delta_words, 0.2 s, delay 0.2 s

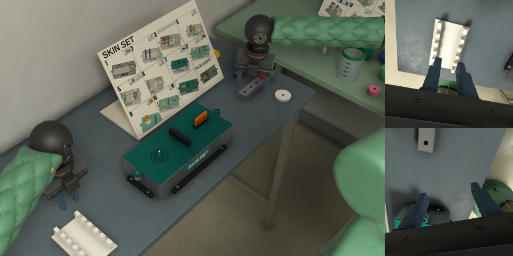R 201 976 1155, 0 100 0, 96 0 -29, 73. L -286 936 677, 0 100 0, 67 0 74, 26. Camera 1099, 1 71 70, 100 -1 0

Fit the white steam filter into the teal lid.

R right 92 down 29 away 64 ccw 16 L right 1 down 2 tipaway 0
